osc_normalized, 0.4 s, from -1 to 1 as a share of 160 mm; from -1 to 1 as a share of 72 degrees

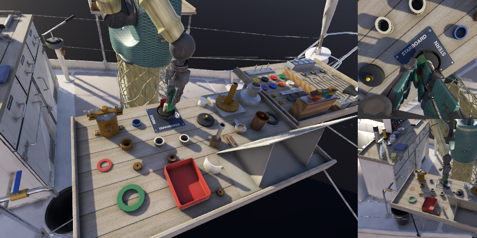R 619 -147 133, -3 -2 -100, -88 -47 3, 13. Base. Camera 1131 -471 629, -57 41 -71, 48 87 12

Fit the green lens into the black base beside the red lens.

[-0.006, -0.001, -0.192, 0.000, 0.000, 0.000, 0.85, 0.000, 0.000, 0.000]
